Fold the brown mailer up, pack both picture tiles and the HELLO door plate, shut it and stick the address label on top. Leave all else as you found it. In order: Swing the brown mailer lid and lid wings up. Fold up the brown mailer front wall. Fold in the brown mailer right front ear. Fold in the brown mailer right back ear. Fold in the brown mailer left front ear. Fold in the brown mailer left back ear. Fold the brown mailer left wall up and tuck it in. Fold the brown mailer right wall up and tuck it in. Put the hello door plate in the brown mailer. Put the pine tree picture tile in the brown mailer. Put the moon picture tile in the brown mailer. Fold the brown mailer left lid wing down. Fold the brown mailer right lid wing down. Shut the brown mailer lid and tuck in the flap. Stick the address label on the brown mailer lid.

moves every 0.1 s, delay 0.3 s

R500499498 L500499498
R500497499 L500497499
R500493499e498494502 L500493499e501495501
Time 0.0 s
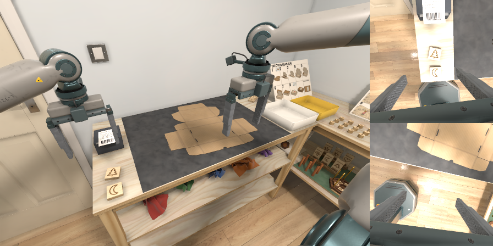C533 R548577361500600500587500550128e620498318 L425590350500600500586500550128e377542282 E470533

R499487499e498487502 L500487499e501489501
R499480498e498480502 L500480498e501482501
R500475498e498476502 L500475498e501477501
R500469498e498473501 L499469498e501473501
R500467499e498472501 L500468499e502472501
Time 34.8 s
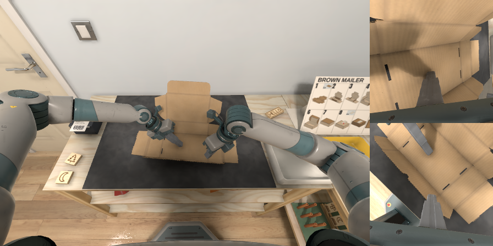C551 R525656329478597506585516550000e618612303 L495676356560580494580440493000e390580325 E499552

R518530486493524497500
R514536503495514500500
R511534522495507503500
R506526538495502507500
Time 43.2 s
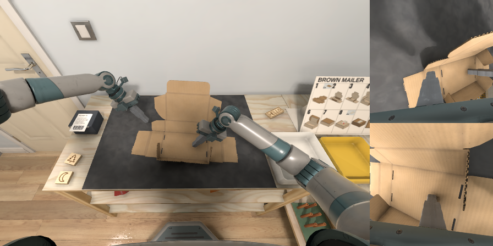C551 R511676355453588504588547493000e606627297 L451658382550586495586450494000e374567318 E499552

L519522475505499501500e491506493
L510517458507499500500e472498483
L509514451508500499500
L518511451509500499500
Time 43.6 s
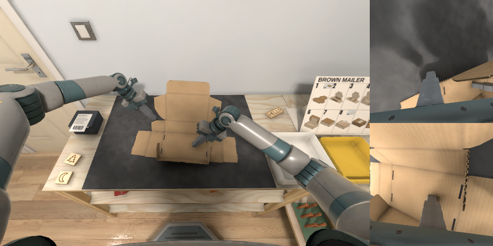C552 R510676355452588504588548493000e606627296 L459668390550587496586450493000e387575325 E499552

L529508457510500499500
L542504472510501499500
L549503487510501498500
L545501504509501499500e525502517
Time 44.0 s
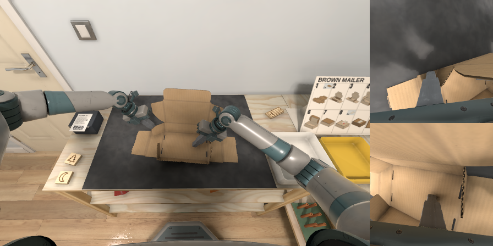C551 R511676355453588504588547493000e607627297 L464673374550586506586451489000e378574319 E499552

L536498511507500499500e525503516
L525486505502499503500e520491515
L517473493496499506500e515479514
L506459483492498510500e511463514
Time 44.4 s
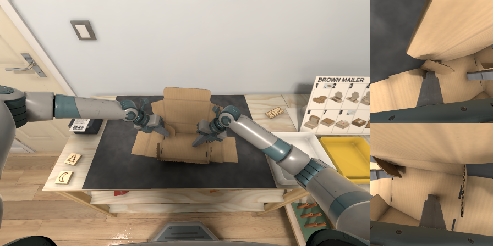C551 R511676355453588504588548493000e606627297 L479674370551585516586452482000e381573321 E499552

L495453481490498513500
L486454483491498514500
L482460487492499512500
L485475492495500508500
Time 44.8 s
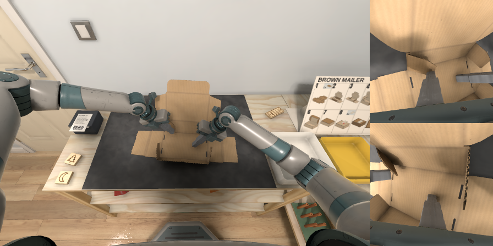C551 R511676355452588504588548493000e606627297 L484664368544589513590458486000e386567326 E499552

L491488496497500504500
hold
hold
hold
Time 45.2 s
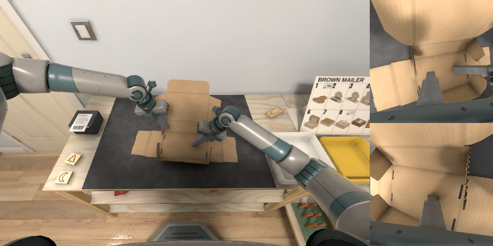C551 R511676355452588504588548493000e606627297 L479652364532595507594469490000e387553328 E499552

hold
L500500500
L500500501
hold
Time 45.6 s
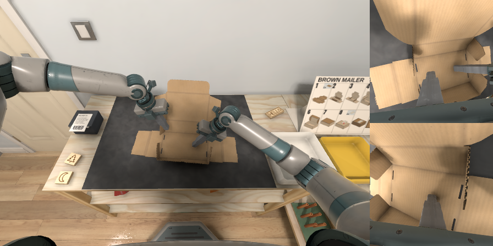C551 R511676355452588504588548493000e606627297 L478651364531595506595469490000e387553328 E499552

hold
hold
L483499496499500506540
L465498493498500512540
L446497490497499518540e495477497
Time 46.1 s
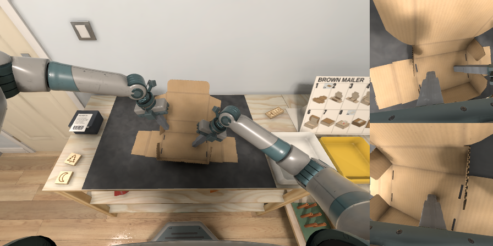C551 R511676355452588504588548493000e606627297 L478651364531595506595469490000e387553328 E499552

L438500489496499520525e496478497
L438510491496500518500e492488495
L444524493496501512500e490504494
L454537497
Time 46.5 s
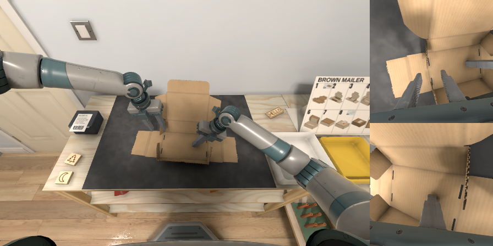C551 R511677355452588504588548493000e606627296 L466651361517598504598483491063e385549327 E499552

L463546499498501500500
L472545500499501497500
L479537501500501497500
L488522501501501498500
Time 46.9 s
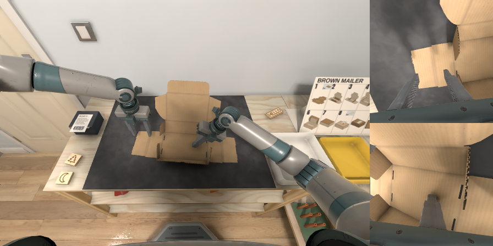C551 R511677355452588504588548493000e606627296 L449659359504600500600496491064e381549325 E499552

L495510500
hold
hold
hold
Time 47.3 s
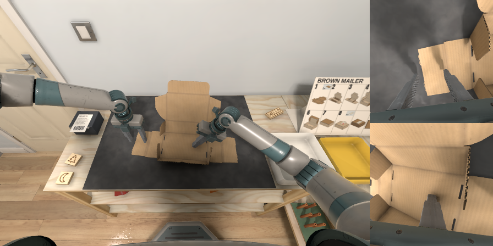C551 R511677355453588504588548493000e606627296 L441673360508600499599492489064e377558321 E499552

L501506500
L502512500
L502514500
L502510500
L501507500
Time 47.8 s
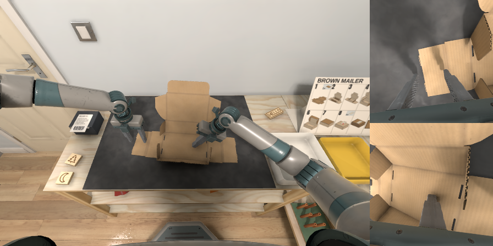C551 R511677355453588504588548493000e606627296 L440674360508600499599492489064e377559321 E499552

L502505500
L504504499
L507503499
L510503499
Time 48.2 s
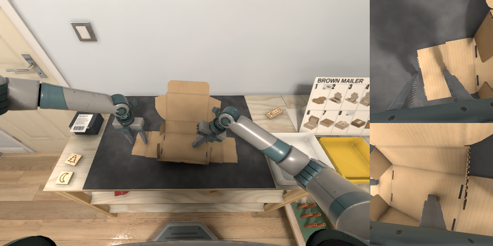C551 R511677355453588504588548493000e606627296 L441678360508600499599492489064e378561322 E499552

L513503498
hold
hold
L506502498
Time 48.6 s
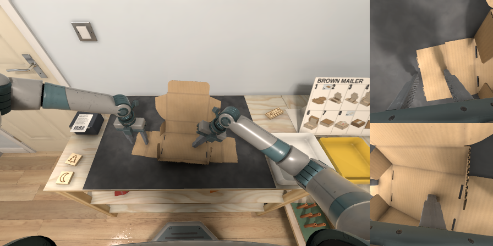C551 R511678355453588504588547493000e606627296 L442678360506600499599494490065e380562323 E499552

hold
hold
L505501499504500497500
L505500499509500496500
L505499499513500496500
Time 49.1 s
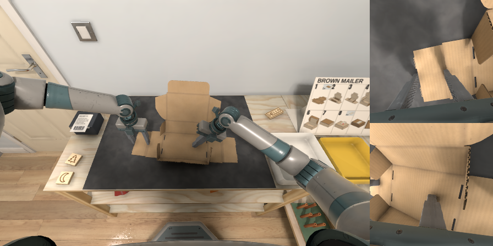C551 R511677355453588504588547493000e606627296 L443678360505600500599495490065e381562324 E499552

L505498499515499496500e484503488
L505497499514498496500
L506494500513496496500
L507488500511493495500
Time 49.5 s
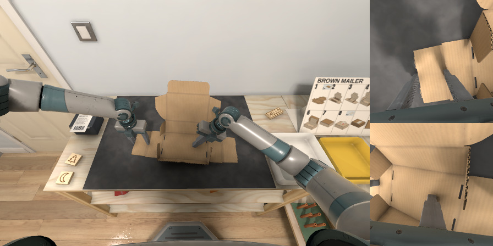C551 R511677355453588504588547493000e606627296 L443678360506599509599494490065e378562322 E499552

L510480501508492494500
L517466499504494491500
L526454498500497488500e490480494
L537447496496501485500e494472498
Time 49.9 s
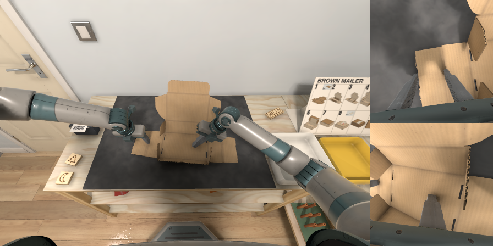C551 R511677355453588504588547493000e606627296 L444676360508596526600493494066e373564317 E499552

L544448495493503484500
L549455494492505485500
L553463494491507486500
L551474494493507489500
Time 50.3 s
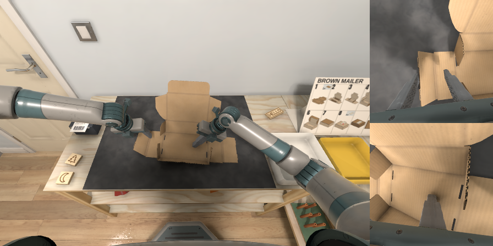C551 R511677355453588504588547493000e606627296 L450662360517594528598483498065e369559315 E499552

L541483496495506493500e518494515
L510495498496504499500e510493508
L478503501496503506500
L453509504493502513500
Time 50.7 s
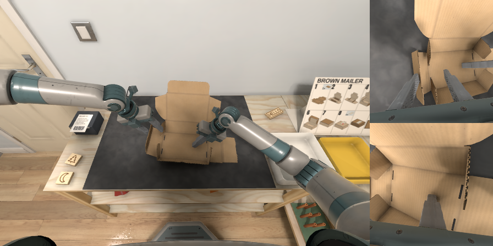C551 R511678355453588504588548493000e606627296 L467649358534593517594467494064e372553318 E499552

L443509506492502517500
L441505511496501515500e494486495
R500508499 L441500516502500511500
R500496499500499499500 L439501522508499506500
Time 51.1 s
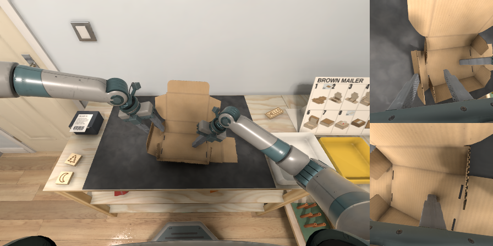C551 R511677355453588504588548493000e606627296 L464648358530595510595471492064e373549319 E499552

R500482499502496498500 L438506525512498503500
R502468499506484494500 L444508524513498500500
R505457498512471491500 L454507519512498500500e475506474
R509454497515461488500 L472503510508499500500
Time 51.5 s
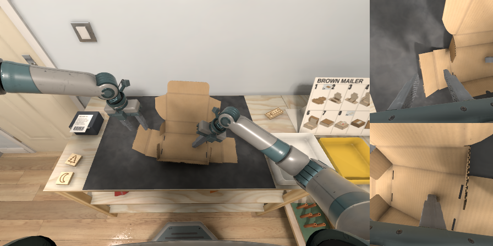C552 R511678355453588504588547493000e606627296 L443650363516598510599485492064e368546315 E499552

R511455496516457487500 L487501504
R513460497514456486500
R516467497513456486500
R520479497509456486500
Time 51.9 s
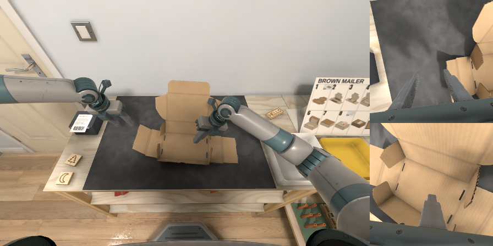C552 R513665354460592502589538524000e608619304 L427653370516596523599486492064e359548304 E499552

R525490496507457485500
R529497496505457485500
R530500497504458485500
R527500498503463487500
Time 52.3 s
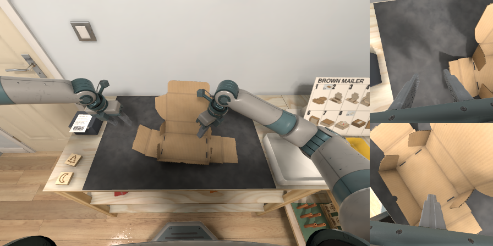C552 R517653353476597501567516572000e608606315 L425653370515596524599486492064e359548304 E499552

R521500498503470489500
R513499498502482493500
hold
hold
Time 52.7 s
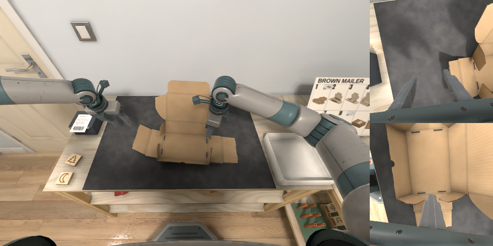C552 R527652352494600499525503597000e609598320 L425653370515596524599486492064e358548304 E499552

hold
hold
hold
L502499499
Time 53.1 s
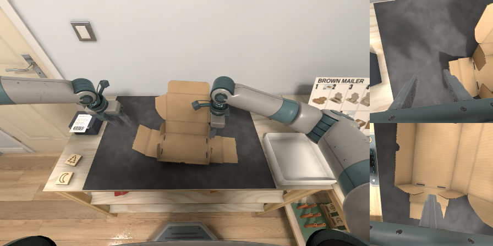C552 R530652352500600500509500600000e609596321 L425653370515596524599486492064e359548304 E499552

R501499498
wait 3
R501500499500500500540 L500510498500500499506
R501500499500500500540 L500521497500500498500
R501500499500500500540 L500532497500500497500
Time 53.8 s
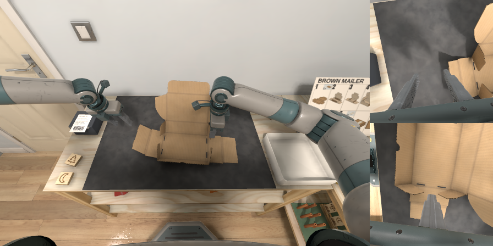C552 R530652352500600500509500600000e609596321 L426653370515596524599486492064e359548304 E499552

R500499500500500500540 L501534497500500497500
R500499500500500500540 L504532497500500496500
R500500499500500500539 L506525497500500496500e505517504
R501505498 L506515498e504508504
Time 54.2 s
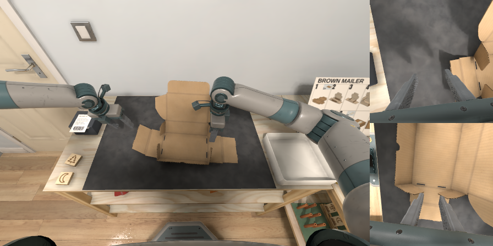C552 R530652352500600500509500600040e609596321 L426659370517596524598484492070e359552304 E499552

R501511497500499501500 L504506499501500498500
R501514498 L502501499
R501513499
R501512499
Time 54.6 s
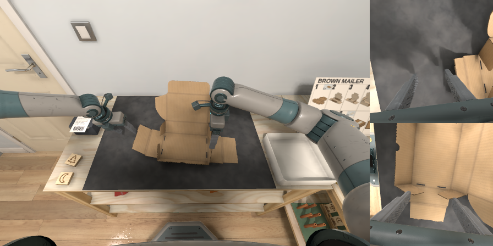C552 R530653352500600500509500600107e609596321 L427669369521595524598480492070e360558305 E499552

R501512498
R501511498
R501513499
R500513499
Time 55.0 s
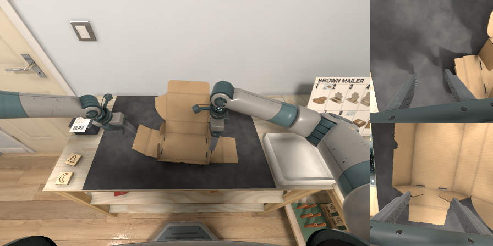C552 R530657352500600500508500600107e609598320 L427669369522594524597479492070e360558305 E499552

R500513498
hold
hold
hold
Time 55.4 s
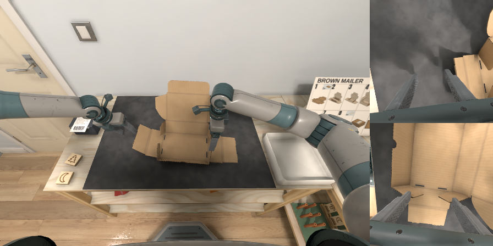C551 R531658353500600501509499600106e609599320 L427669370522594525597479492070e360558306 E499552

hold
hold
hold
L501499501
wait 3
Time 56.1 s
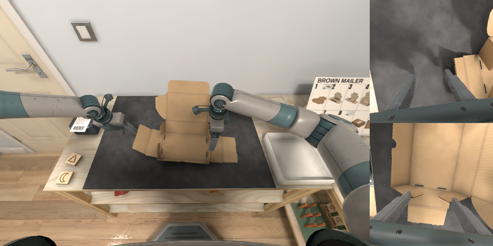C551 R531658353500600501509499600106e609599320 L427669370522594525597479492070e360558306 E499552

R499516497498500500460 L512490499500499503500
R497518497498500500460 L523481498500499507500
R496519497499499500460 L533469498500500511500
R496516498499499501486 L536463498501500514500e530475531
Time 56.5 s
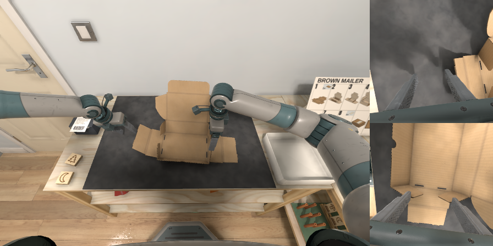C551 R531658353500600501509499600105e609599320 L427669370522594524597479492070e360558306 E499552

L541463497501500513500
L543467496501500511500
L542477496500500507500
L537486497500500504500
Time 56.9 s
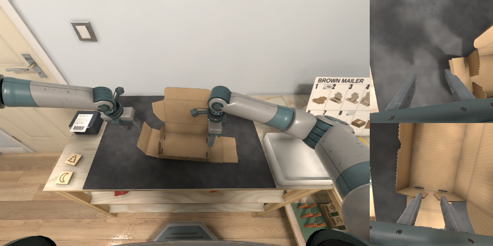C551 R529661353500600501508499600048e608600320 L438658369510596525599492492070e367553313 E499552

L525493498
L513497499
hold
hold
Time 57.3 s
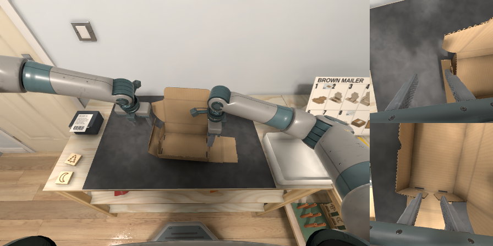C551 R529661353500600501508499600048e607600320 L452650368502597526600500492070e378547323 E499552

hold
hold
R499514499499500500483
R497517499 L503500500
R496516499 L514501499e512498508
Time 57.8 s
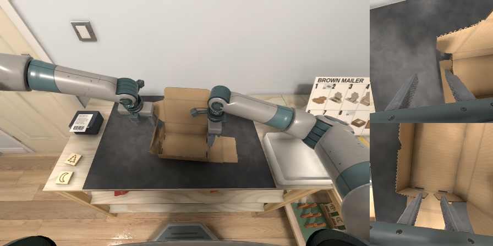C551 R529661353500600501508499600048e607600320 L454650368502597526600500492070e381547325 E499552

R496515499 L527502498500501500500
L536508497
L537515497
R501514498 L531523497
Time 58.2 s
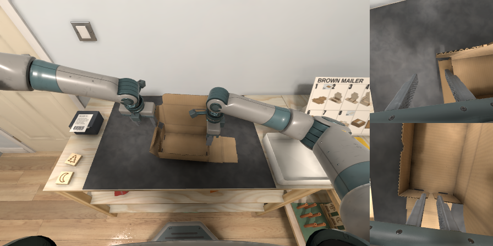C551 R528663353500600500508500600028e607602320 L456650368502597526600500492070e382548325 E499552

L524528498
L516532499497500500500e521520509
L510533499494500501500
L505530499489500501500
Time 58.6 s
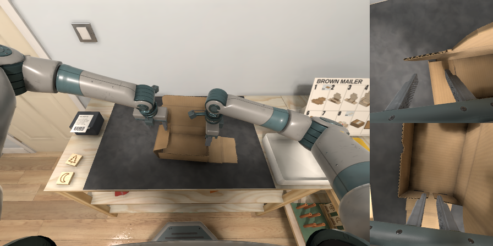C551 R527664353499600501508499600027e605602320 L468657367502597526600500492070e392552331 E499552

L500528500485500502500
L498525500483500502500
L500519501484500502500
L500510500
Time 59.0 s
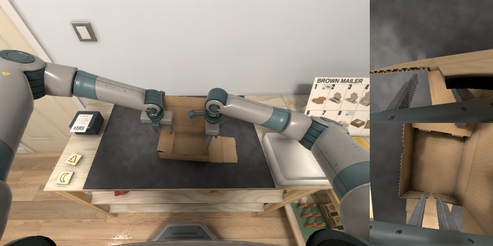C551 R526664353499600500508500600026e605602321 L472666367502598517600499492070e399558334 E499552

L500505500495500501500
hold
L500500500
hold
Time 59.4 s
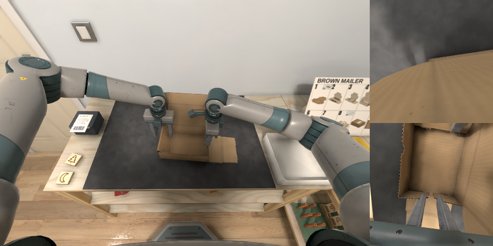C551 R527664353499600501508499600027e605602320 L471672367500600500600500492070e404563335 E499552

L500500500500500500460
L500500500500500500460
L499500500500500501460
L499500500500500501468
hold
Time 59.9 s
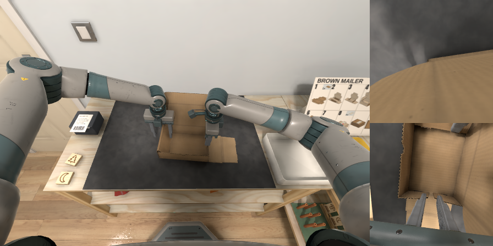C551 R527664353499600501508499600027e606602320 L472672367500600500600500492063e405563336 E499552

R503514498499501499500
hold
hold
hold
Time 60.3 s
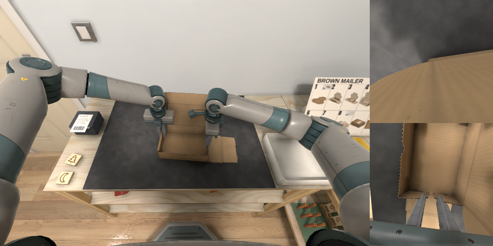C551 R527664353499600501508499600028e605602320 L472672367500600500600500492009e405563336 E499552

L500503500
L500505500
L500508500
L500512500
L500515500
L500518500
L500522500
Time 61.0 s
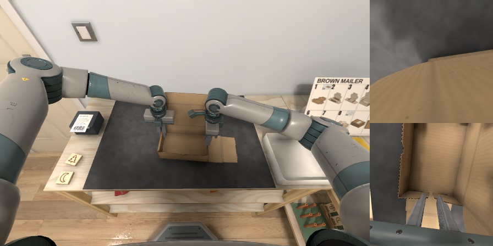C551 R527664353499600501508499600027e605602321 L472672367500600500600500492008e405563336 E499552

L500524500
L500524500
hold
hold
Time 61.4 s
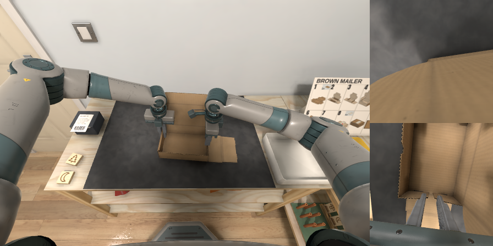C551 R527664354499600502508499600028e605602322 L472673368500600500600500492009e405564337 E499552

hold
hold
R503501498498500499536
R504489498498502499500
